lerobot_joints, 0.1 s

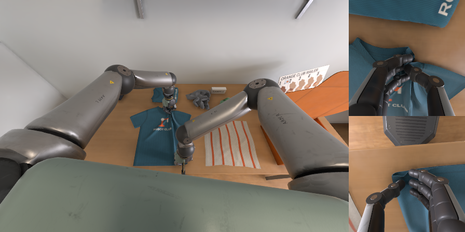R joints 80 3 -126 115 -59 -24 100, 281 -19 840, 0 0 -100, -13 99 0, 6, tips 0 -12 144, 23 13 146, 0 12 146, -23 12 146. L joints 81 4 -127 49 -55 16 -119, 630 112 839, 0 0 -100, 13 -99 0, 0, tips 0 3 141, 23 2 142, 0 -12 146, -23 1 142. Torso joints 852. Base. Head 7 57. Camera 125 9 1565, 53 7 -84, 13 -99 0
{"right_j1.pos": 80.2, "right_j2.pos": 3.1, "right_j3.pos": -126.4, "right_j4.pos": 114.5, "right_j5.pos": -59.4, "right_j6.pos": -23.7, "right_j7.pos": 100.5, "right_grip.pos": 5, "right_thumb_x.pos": 0.0, "right_thumb_y.pos": -12.0, "right_thumb_z.pos": 143.5, "right_index_x.pos": 23.0, "right_index_y.pos": 13.0, "right_index_z.pos": 145.9, "right_middle_x.pos": 0.0, "right_middle_y.pos": 11.8, "right_middle_z.pos": 146.2, "right_ring_x.pos": -23.0, "right_ring_y.pos": 11.7, "right_ring_z.pos": 146.0, "left_j1.pos": 81.2, "left_j2.pos": 4.2, "left_j3.pos": -126.7, "left_j4.pos": 49.1, "left_j5.pos": -54.8, "left_j6.pos": 15.9, "left_j7.pos": -119.4, "left_grip.pos": 0, "left_thumb_x.pos": 0.0, "left_thumb_y.pos": 3.3, "left_thumb_z.pos": 141.0, "left_index_x.pos": 23.0, "left_index_y.pos": 1.7, "left_index_z.pos": 142.2, "left_middle_x.pos": 0.0, "left_middle_y.pos": -12.1, "left_middle_z.pos": 146.2, "left_ring_x.pos": -23.0, "left_ring_y.pos": 1.1, "left_ring_z.pos": 142.4, "t1.pos": 852.2, "forward.pos": 0.0, "left.pos": 0.0, "turn_left.pos": 0.0, "pan.pos": 7.4, "tilt.pos": 57.2}

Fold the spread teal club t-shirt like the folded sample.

{"right_j1.pos": 81.0, "right_j2.pos": 3.2, "right_j3.pos": -125.7, "right_j4.pos": 115.7, "right_j5.pos": -60.3, "right_j6.pos": -23.2, "right_j7.pos": 101.5, "right_grip.pos": 10, "right_thumb_x.pos": 0.0, "right_thumb_y.pos": -17.1, "right_thumb_z.pos": 144.6, "right_index_x.pos": 23.0, "right_index_y.pos": 16.4, "right_index_z.pos": 146.3, "right_middle_x.pos": 0.0, "right_middle_y.pos": 15.8, "right_middle_z.pos": 146.6, "right_ring_x.pos": -23.0, "right_ring_y.pos": 15.6, "right_ring_z.pos": 146.4, "left_j1.pos": 81.1, "left_j2.pos": 4.2, "left_j3.pos": -126.7, "left_j4.pos": 49.0, "left_j5.pos": -54.7, "left_j6.pos": 15.9, "left_j7.pos": -119.4, "left_grip.pos": 0, "left_thumb_x.pos": 0.0, "left_thumb_y.pos": -14.6, "left_thumb_z.pos": 129.7, "left_index_x.pos": 23.0, "left_index_y.pos": 6.1, "left_index_z.pos": 140.0, "left_middle_x.pos": 0.0, "left_middle_y.pos": 5.9, "left_middle_z.pos": 139.2, "left_ring_x.pos": -23.0, "left_ring_y.pos": 4.9, "left_ring_z.pos": 140.4, "t1.pos": 852.1, "forward.pos": 0.0, "left.pos": 0.0, "turn_left.pos": 0.0, "pan.pos": 7.5, "tilt.pos": 57.2}
